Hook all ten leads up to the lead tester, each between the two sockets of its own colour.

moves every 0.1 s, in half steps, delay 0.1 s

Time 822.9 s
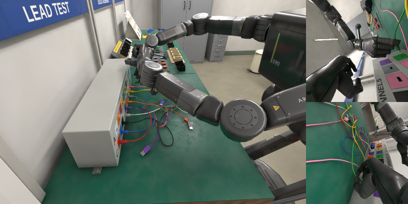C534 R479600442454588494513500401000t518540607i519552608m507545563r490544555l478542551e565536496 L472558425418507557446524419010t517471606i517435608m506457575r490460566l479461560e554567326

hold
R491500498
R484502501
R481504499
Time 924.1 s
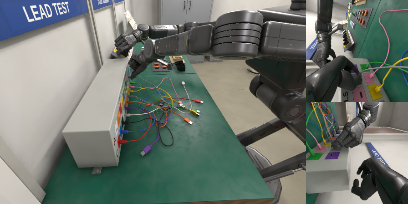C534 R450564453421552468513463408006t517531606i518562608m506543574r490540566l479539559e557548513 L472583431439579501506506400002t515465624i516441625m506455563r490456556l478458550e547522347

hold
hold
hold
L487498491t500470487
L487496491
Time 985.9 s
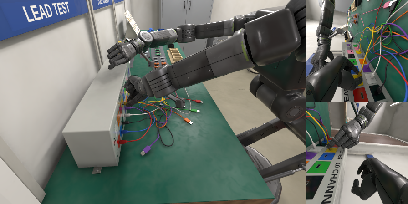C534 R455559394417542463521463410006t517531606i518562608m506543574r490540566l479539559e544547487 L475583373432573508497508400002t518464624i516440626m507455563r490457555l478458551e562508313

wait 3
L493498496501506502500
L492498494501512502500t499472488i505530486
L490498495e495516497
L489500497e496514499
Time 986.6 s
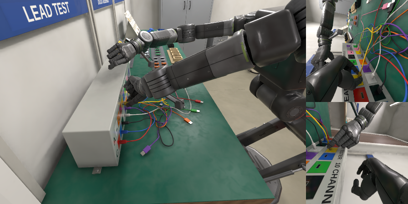C534 R454559394417542463521463410006t517531606i518562608m506543574r490540566l479539559e544547487 L475583373433573511493509401002t518464624i516440626m507455563r490457555l478458551e562509313

Le494514500
L489500499
hold
hold
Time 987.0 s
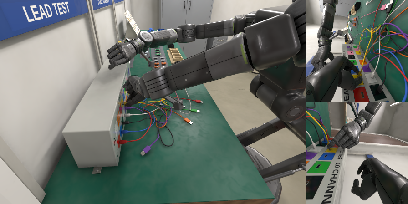C534 R455559394417542463521463410006t517531606i518562608m506543574r490540566l479539559e544547487 L474583373433573512492509401002t518464624i516440626m507455563r490457555l478458551e562510312

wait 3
Lt500465482i507538478e494510500
L490502501t500463480i507540476
Le496516499
L488500502
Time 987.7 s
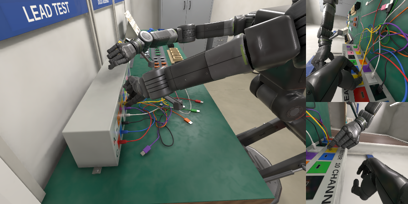C534 R455559394417542463521463410006t517531606i518562608m506543574r490540566l479539559e544547487 L474583373433573512492509401001t518464624i516440626m507455563r490457555l478458551e562511312

L486502502
Li508541475
Lt503463480
hold
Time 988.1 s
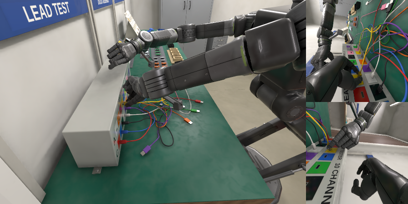C534 R455559394417542463521463410006t517531606i518562608m506543574r490540566l479539559e544547487 L474583373433573512492509401001t518463623i516440626m507455563r490457555l478458551e562512311

hold
hold
L488502502
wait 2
L492500500t501465482i508539478
L496500501t500467483i507538479
L498500499i507537480
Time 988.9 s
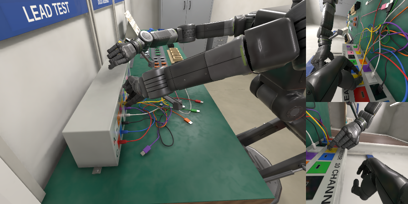C534 R455559394417542463521463410006t517531606i518562608m506543574r490540566l479539559e544547487 L474583373433573512492509401001t519463623i516440626m507455563r490457555l478458551e562512312

L501498498t500468484i507536480
L501498498500500500500
L501498498t501469485i507535481
hold
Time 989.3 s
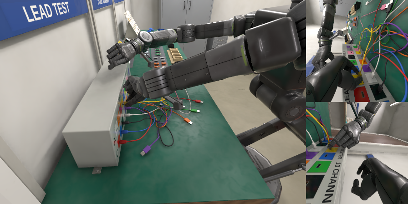C534 R454559394417543463521463410006t517531606i518562608m506543574r490540566l479539559e544547487 L474583373433573512492508401001t518463623i516440626m507455563r490457555l478458551e563511311

hold
Lt501470485
hold
hold
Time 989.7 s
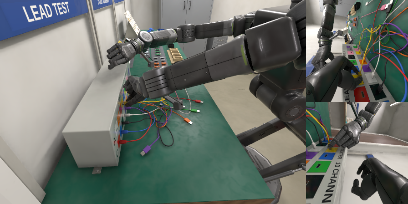C534 R454559394417542463521463410006t517531606i518562608m506543574r490540566l479539559e544546487 L474583373433573512492508401001t518463623i515439626m507455563r490457555l478458551e563511311

L502500501t500484494i503519493
L504500505t501500500i500501500
Lt500501500i500499500
L504500505t500501500i500499500
L504498505496498499500t500501500i500498500
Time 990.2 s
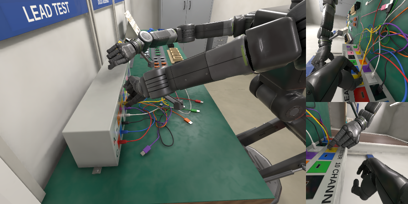C534 R454559394417542463521463410006t517531606i518562608m506543574r490540566l479539559e544546487 L475583373433573512492508401004t518466624i515438626m507455563r490457555l478458551e563511311

L506498506493494498500t500502500
L514496506491488497500t499505500i499496499m500501504r500502504l500502503
L523496506490486495500t498505500i500498499r500501503l500501503
L526496505490486495500m499501508r500502507l501502506
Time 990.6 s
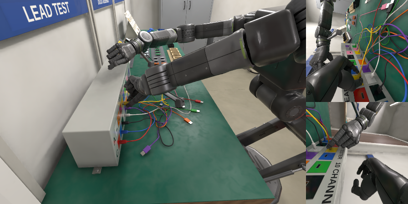C534 R454559394417542463521463410006t517531606i518562608m506543574r490540566l479539559e544546487 L476583373433574506496505400008t517469624i515436626m507455563r490457556l478458551e563508313

L526498503493490496500m499500505r500501504l500501504
L520500502497494497500t499500500m500499504l500500503
L513500500m500500502r500500502l500500502
Lm500500502
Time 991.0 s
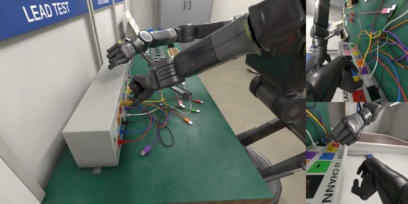C534 R454559395417542463521463410006t517531606i518562608m506543574r490540566l479539559e544546487 L480583374435576498503500400012t516472624i515434626m506456570r490459562l478460557e564501315

Lm500500502r500500502
L502496501m500500502r500500502l501500501
hold
Lm500500501r500500502
Ll500501501
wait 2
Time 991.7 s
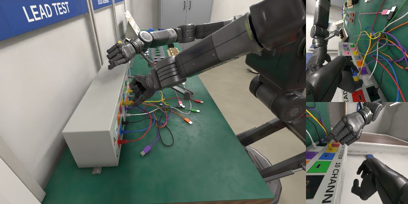C534 R454559394417542463521463410006t517531606i518562608m506543574r490540566l479539559e544546487 L481583374436577498504500400012t515472624i515434626m506456574r490459566l479460559e564501315

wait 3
L502500499
hold
hold
L501496502
hold
L501496502t500496500i500505500
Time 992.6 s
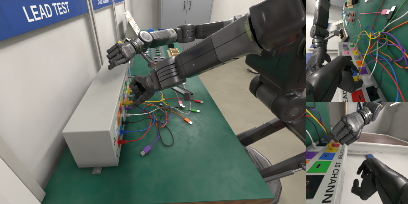C534 R454559394417542463521463410006t517531606i518562608m506543574r490540566l479539559e544546487 L481583374436577498504500400012t515472624i515434626m507456574r490459566l478461560e564501315

L498496501
L496496501t500496500i500505500
L496498501t500497500i501506500
Lt500497500i501506500
